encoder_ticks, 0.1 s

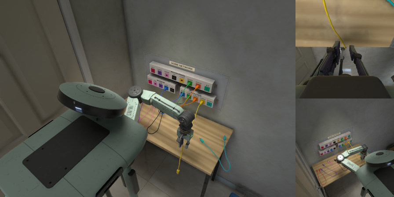R joints -33 101 82 130 -102 -89 -97, 531 -194 93, 1 1 -100, -1 -100 -1, 27. Torso joints 588. Base. Camera -167 -499 1123, 59 48 -65, 59 -81 -6
1667,3192,2984,3529,883,1030,946,27,588,0,0,2048

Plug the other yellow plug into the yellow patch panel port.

1665,3182,3008,3531,900,1046,949,27,588,0,0,2048
